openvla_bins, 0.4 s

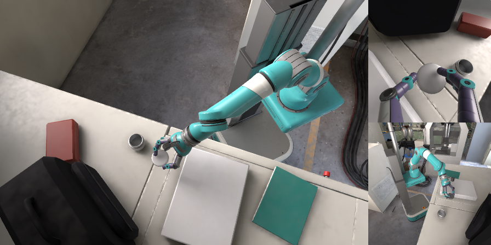R -73 115 828, -67 53 52, -49 -84 22, 42, tips 0 -29 122, 10 20 121, -10 35 123. Camera 909, -1 -38 -92

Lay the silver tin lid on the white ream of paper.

184 170 109 128 131 135 65 128 128 128 128 128 128 128 128 128
